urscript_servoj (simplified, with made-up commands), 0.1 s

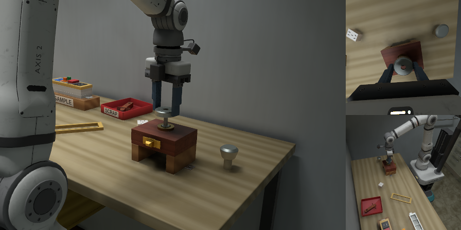R joints -1 4 113 0 63 -170, 470 5 141, -1 0 -100, -16 -99 1, 54. Torso joints 386. Camera -210 -453 393, 80 51 -31, 55 -83 4
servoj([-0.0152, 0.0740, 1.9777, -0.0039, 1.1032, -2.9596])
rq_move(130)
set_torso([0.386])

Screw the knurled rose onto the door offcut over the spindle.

servoj([-0.0139, 0.0785, 1.9788, -0.0039, 1.0978, -2.9598])
rq_move(162)
